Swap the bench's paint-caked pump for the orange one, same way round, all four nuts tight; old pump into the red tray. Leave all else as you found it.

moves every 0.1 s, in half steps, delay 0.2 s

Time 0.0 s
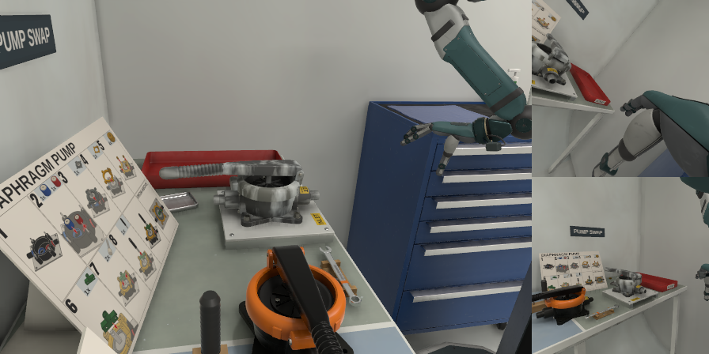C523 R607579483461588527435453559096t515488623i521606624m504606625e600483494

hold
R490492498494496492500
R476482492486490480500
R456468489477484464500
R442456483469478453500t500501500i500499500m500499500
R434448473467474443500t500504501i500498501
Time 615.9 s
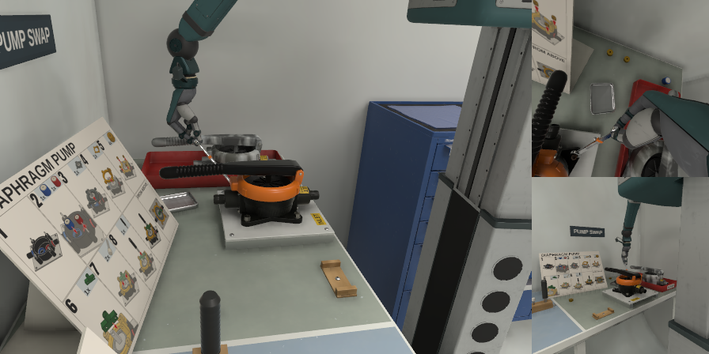C523 R459575487558578478427562528000t514543623i517551624m507545563e513456474

R609502578500608504500
R627506562498616502500
R635508534498618500500
R638508502498618500500
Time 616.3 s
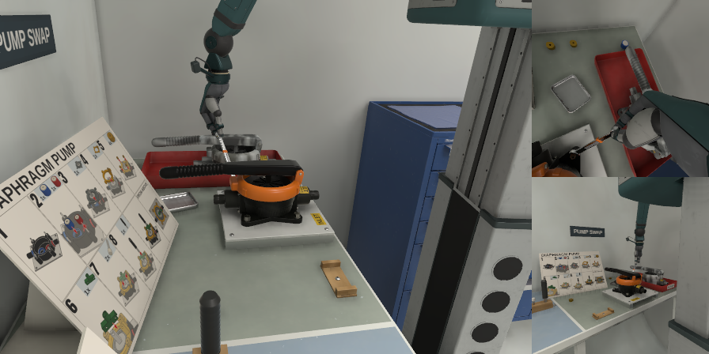C523 R472574500535581453450559564000t514543623i517551624m507545563e518443486

R634510476496618498500
R625510448496618498500
R613512424496618500500t505521491i507469479
R579508429498590500500t505527486i505474485
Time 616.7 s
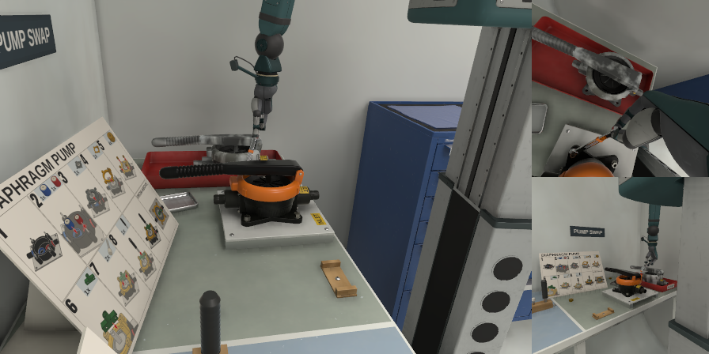C523 R500574502481580443522560577000t514543623i517551624m507545563e526431495

R533504461
R506496496
R504488514
R483482538500474498500
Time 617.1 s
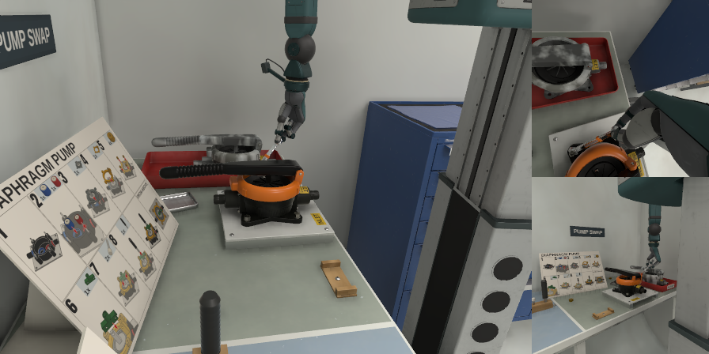C523 R512575493456580459556561557000t514544623i517552624m507545563e526427493

R437486571498430496500
R389492582498396496500
R365496560500386498500
R354498527500384500500
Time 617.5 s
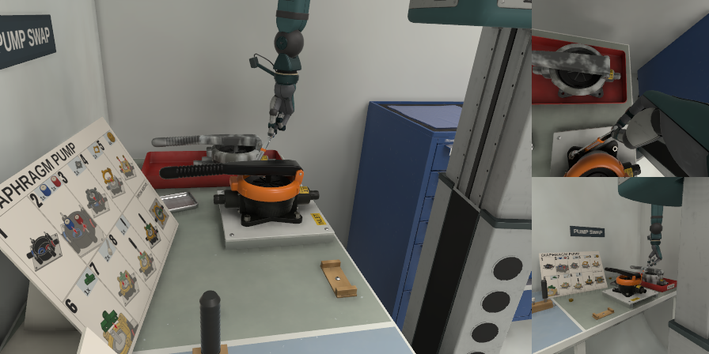C523 R505572502472580447537560571000t514544622i517552624m507545563e528426496

R356500493500384502500
R359500462500384502500
R369500434500386502500
R384500406500384502500
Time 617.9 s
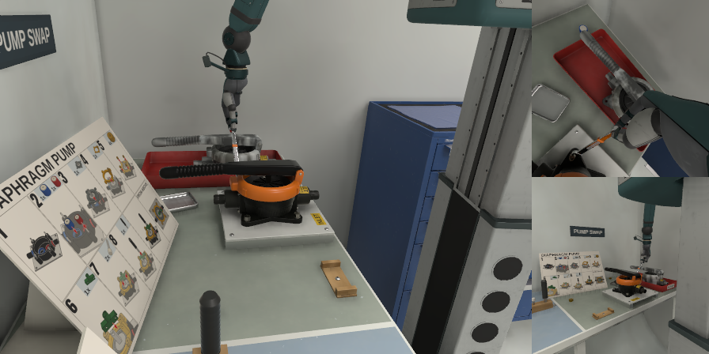C523 R478572506522579443473561575000t514544622i517552624m507545563e523438493

R408498384500384504500
R442498399500410504500
R475500444500454502500
hold
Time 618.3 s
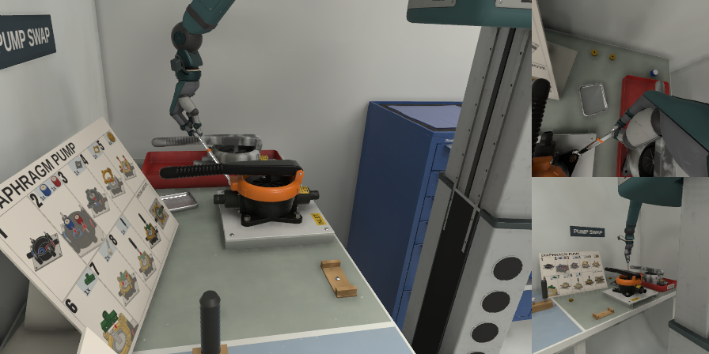C523 R457571488556580477427560531000t514544622i517552624m507545563e514452478

hold
R500500500
R504504498500504498500
R508516502498506492500
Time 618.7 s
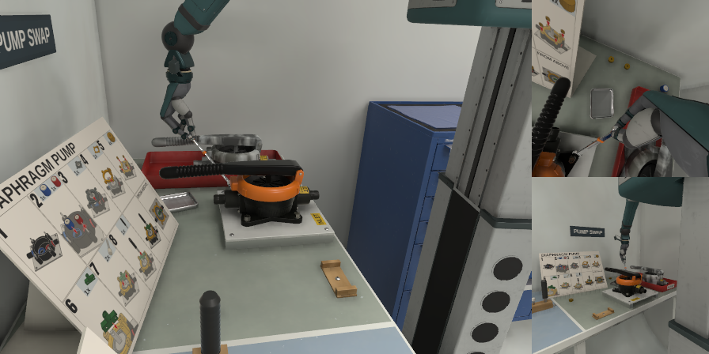C523 R456572484558580483423560522000t514544622i517552624m507545563e513454473

R516522504498506492500
R518522502
R516516506500506498500
R514508514500514500500
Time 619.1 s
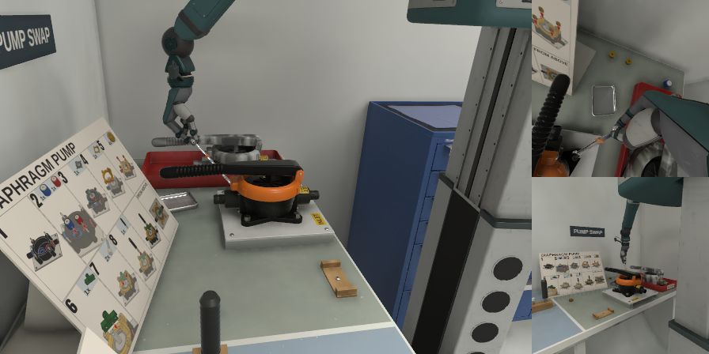C523 R458575484560577480426563524000t514544622i517552624m507545563e513458473

R531500535502536504500
R557496559504564508500
R583496577502588508500
R609498576500604506500
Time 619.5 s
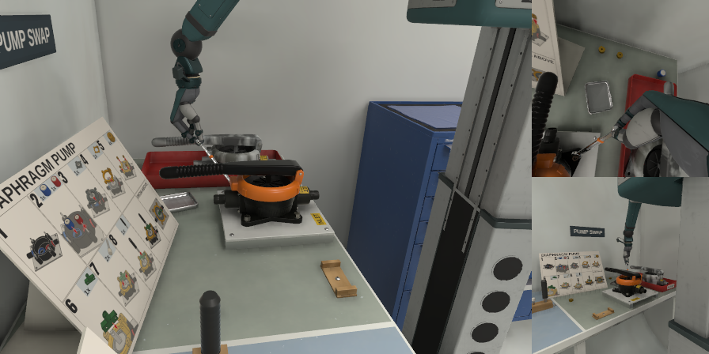C523 R461575489554579471431561538000t513544622i517552624m507545563e514455476

R625502558500614502500
R633506532498616500500
R634510508496616498500t506525487i506472484
R630510480496614498500
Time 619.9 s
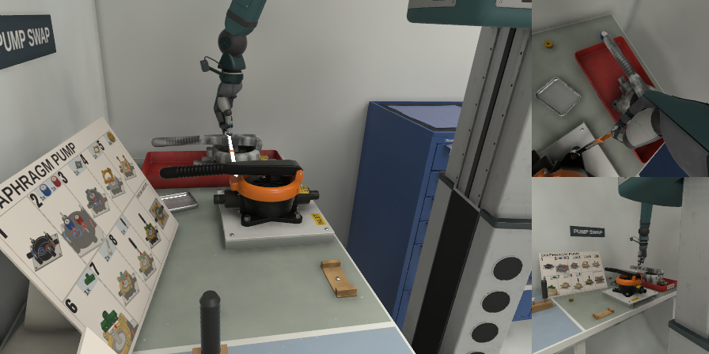C523 R481574503517581444473558577000t514544622i517552624m507545563e520439489

R623508452496616498500
R611508428496616500500
R579504435498590500500
R537500467
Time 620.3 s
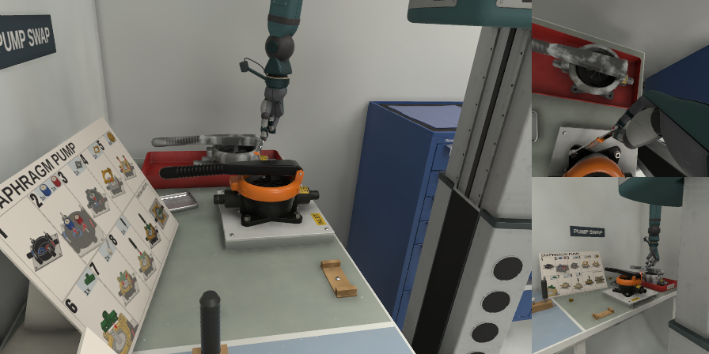C523 R505575499470580448537560571000t513544622i517552624m507545563e526430495

R508492504498506498500
R506482518
R485478538500472498500
R435484567500430496500
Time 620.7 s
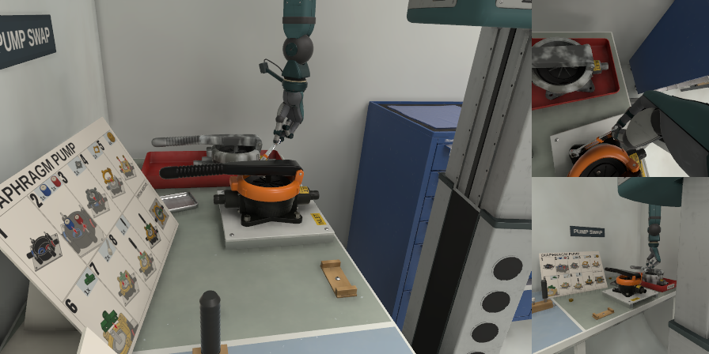C523 R511575493456580458556560557000t513544622i517552624m507545563e526428493

R387494578498398496500
R365498558500388498500
R354500525500384500500
R354498489500384500500
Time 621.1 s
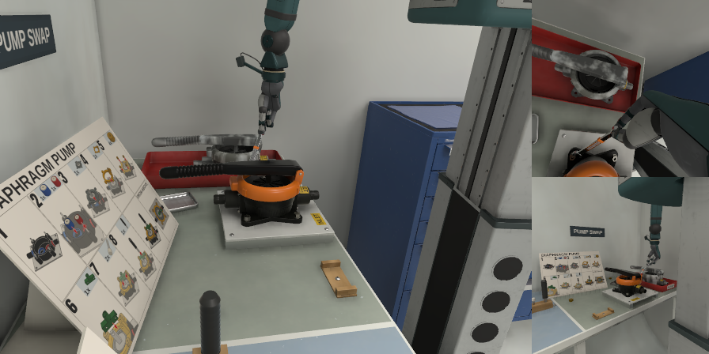C523 R497572506485580442521560577000t514544622i517552624m507545563e528428497

R359498456500384502500
R371500430500386502500
R388502406500386502500
R412500384500386502500
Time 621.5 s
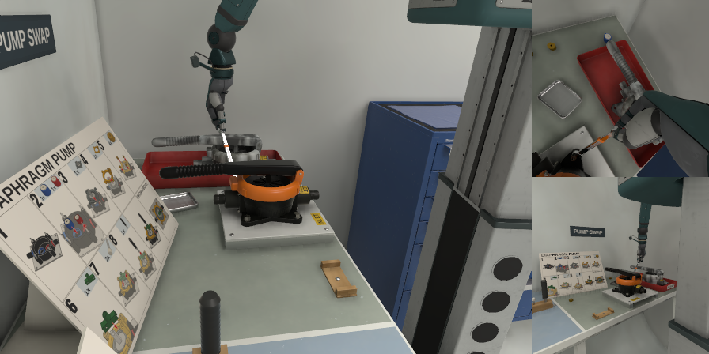C523 R470572502533579449458561567000t514544622i517552624m507545563e520442489

R446498397500410504500
R477500442500454502500
hold
hold
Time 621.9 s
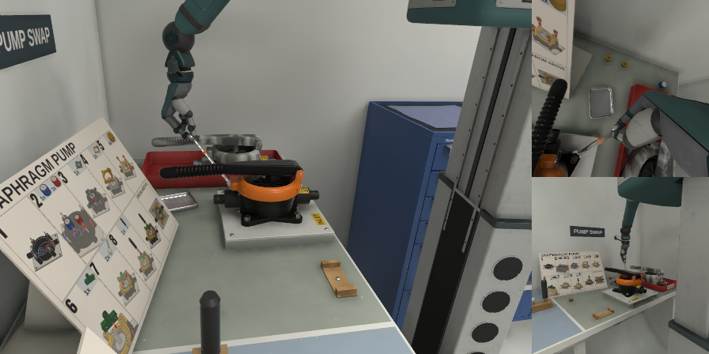C523 R455571483558580482424560523000t514544622i517552624m507545563e513454474

hold
hold
R504510498498500496500t505524488i506472483
R508522500498500490500
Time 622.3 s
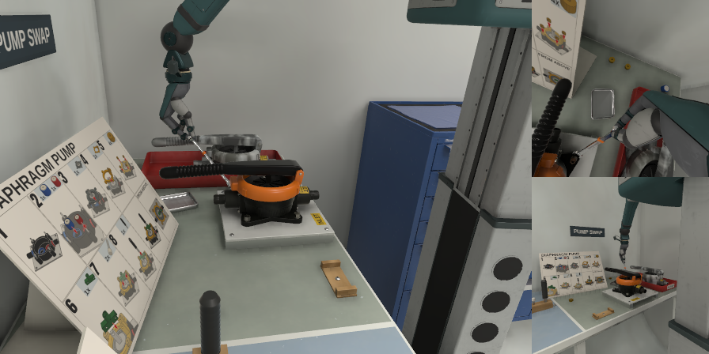C523 R455572484558580483424561522000t514544622i517552624m507545563e513454472

R514526502498500492500
R516520502
R516510512500510500500
R516500524502524502500
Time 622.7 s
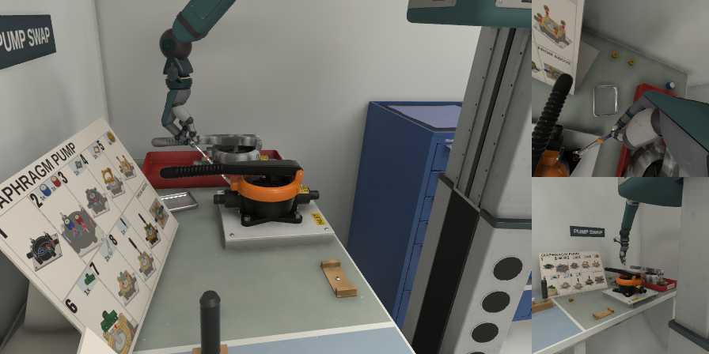C523 R457576483562577482426564522000t514544622i517552624m507545563e513460472

R535492551504550508500
R563488575504576512500
R593488584504598510500
R613494574502610506500
